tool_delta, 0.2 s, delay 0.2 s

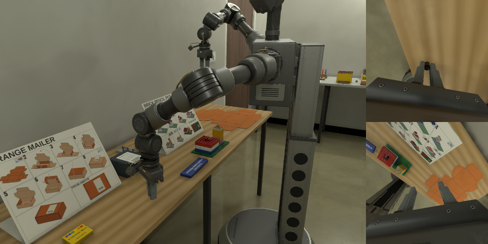R 123 234 1648, 0 100 0, -39 0 92, 55. L -131 579 878, 0 100 0, -55 0 84, 14. Base. Camera 633, -1 32 95, 100 3 0

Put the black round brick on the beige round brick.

R499500500 L426540463500500501486
